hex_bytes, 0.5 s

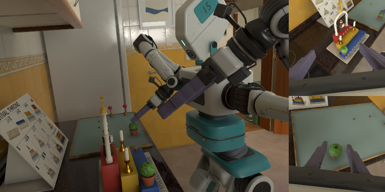R -70 352 1095, -75 64 19, 24 0 97, 56. L 68 139 520, -65 64 41, 54 0 84, 128. Base. Camera 450, -2 22 98, 100 8 0

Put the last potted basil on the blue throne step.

7A47FF8A48008008008FF800800800800800800000800800800
